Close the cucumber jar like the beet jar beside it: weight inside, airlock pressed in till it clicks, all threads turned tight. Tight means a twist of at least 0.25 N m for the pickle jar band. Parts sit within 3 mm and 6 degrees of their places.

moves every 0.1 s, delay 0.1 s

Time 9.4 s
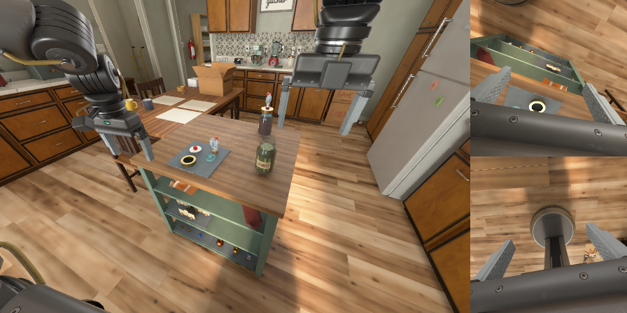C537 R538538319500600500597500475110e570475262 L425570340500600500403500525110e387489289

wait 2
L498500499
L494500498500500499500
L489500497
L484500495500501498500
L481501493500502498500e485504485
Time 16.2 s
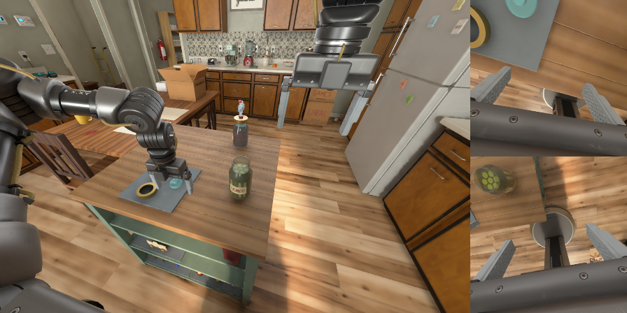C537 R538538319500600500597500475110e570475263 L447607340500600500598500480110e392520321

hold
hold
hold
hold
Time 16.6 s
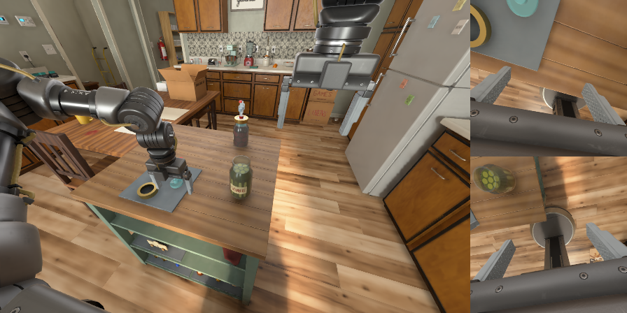C537 R538538319500600500597500475110e570475262 L447607339500600500598500480110e391520320

hold
hold
hold
L498501505500500500460
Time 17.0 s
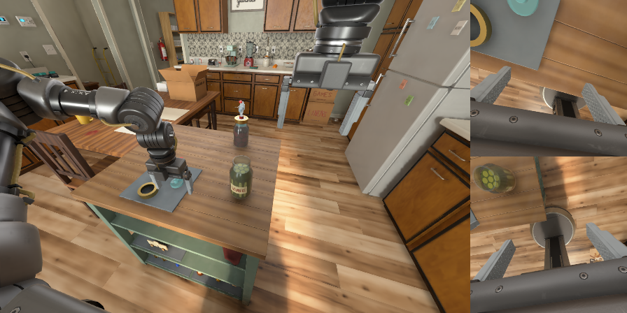C537 R538538319500600500597500475110e570475262 L447607340500600500598500480110e392520321

L495502511500500500460
L490505523500500500460
L487508533500500500460
L483509541500500500460
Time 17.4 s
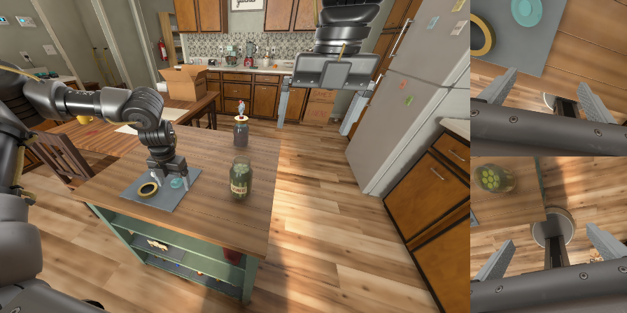C537 R538538319500600500597500475110e570475263 L444608346500600500598500480086e391521321

L482510544500500500467
L482509543
L484509539501500500500
L488506530
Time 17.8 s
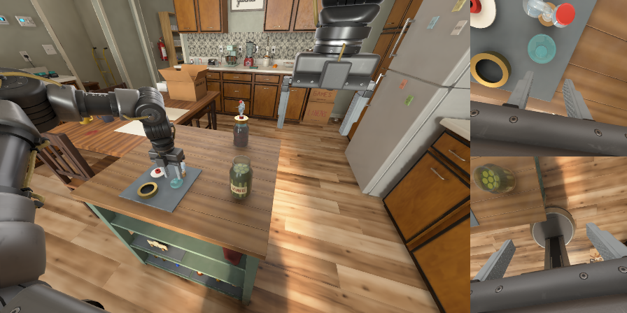C537 R538538319500600500597500475110e570475262 L437612362500600499598500480046e393525324

L492504519e507500504
L497501509
hold
hold
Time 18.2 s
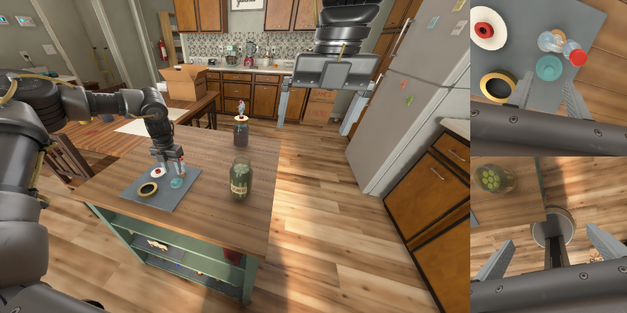C537 R538538319500600500597500475110e570475262 L435614369500600500598500480046e396526326

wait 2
L501507499
L501516497
L500525497
L500529497
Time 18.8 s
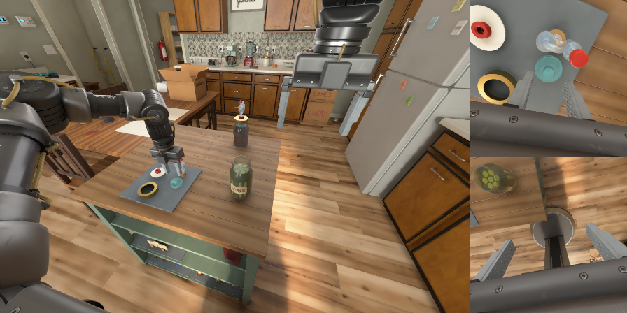C537 R538538319500600500597500475110e570475263 L435616369500600500598500480046e395528326

L500526498
L500518499
L500508500
hold
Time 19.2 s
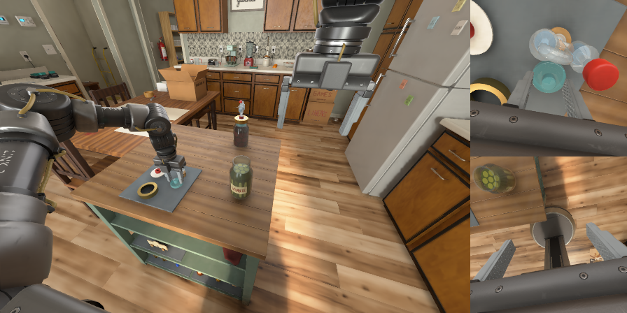C537 R538538319500600500597500475110e570475262 L435626368500600500598500480046e395533328

hold
L500500500500500500460
L500500500500500500460
L500500500500500500460
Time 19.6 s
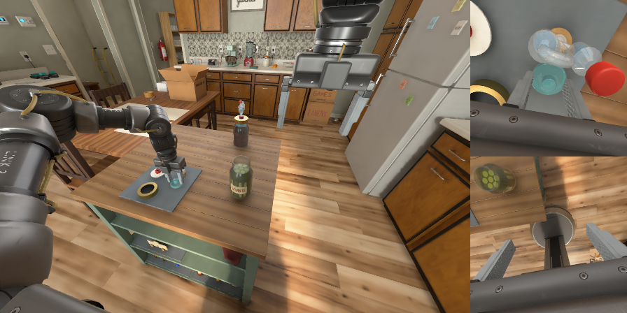C537 R538538319500600500597500475110e570475262 L435627368500600500598500480042e395534328

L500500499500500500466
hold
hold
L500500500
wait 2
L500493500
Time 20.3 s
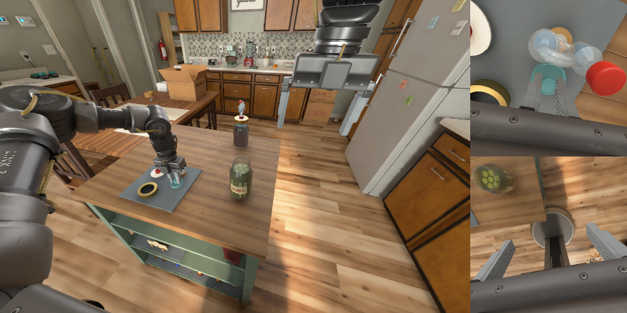C537 R538538319500600500597500475110e570475262 L435627368500600500598500480021e395534328

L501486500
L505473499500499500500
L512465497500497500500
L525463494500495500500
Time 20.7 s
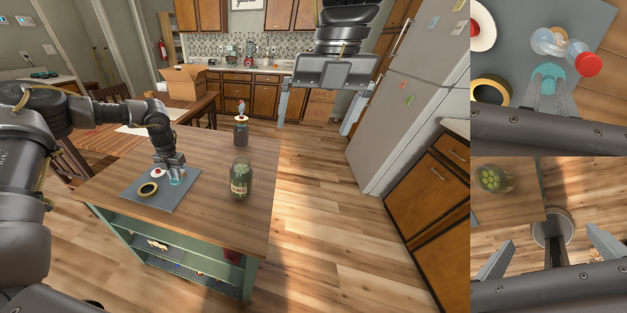C537 R538538319500600500597500475110e570475262 L436620368500600500598500481022e395531327

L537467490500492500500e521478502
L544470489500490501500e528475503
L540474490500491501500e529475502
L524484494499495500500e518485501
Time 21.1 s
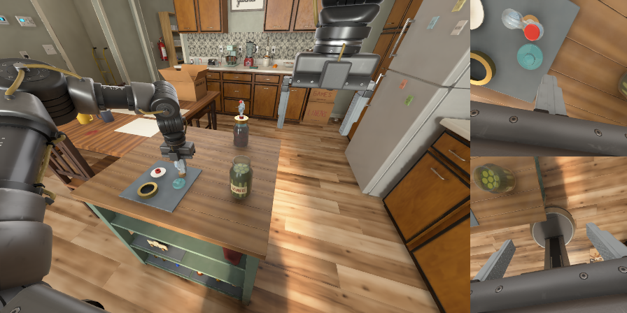C537 R538538319500600500597500475110e570475262 L450607364500600501600500492000e402522327

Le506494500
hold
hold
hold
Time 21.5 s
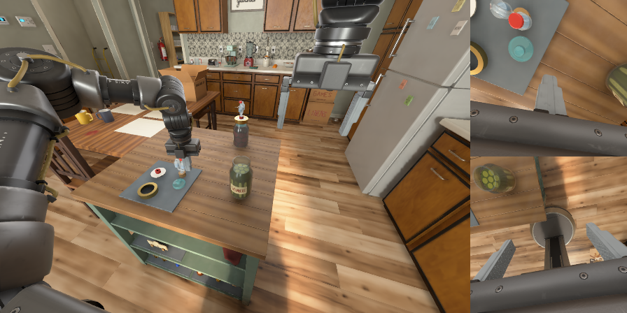C537 R538538319500600500597500475110e571475262 L454605363500600500600500495000e407519327

hold
L495504501500500500540
L488510502500500500540
L477519505500500500540
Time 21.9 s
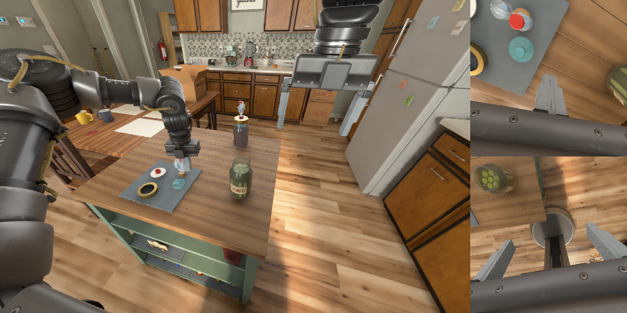C537 R538538319500600500597500475110e570476263 L452606364500600500600500495006e406519328

L471525506500500500533
L467529507
L470530507
L479530504
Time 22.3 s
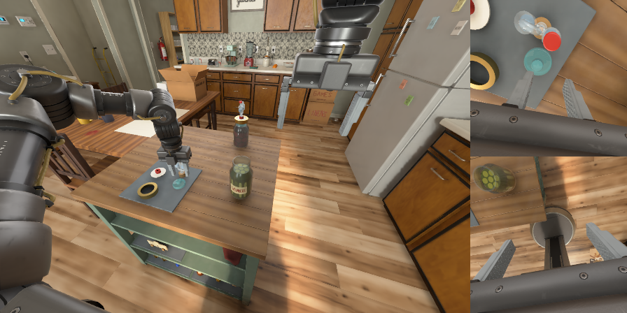C537 R538538319500600500597500475110e570475262 L442616366500600500600500495046e400525327

L491528502
L499522500
L501515500
L501508500
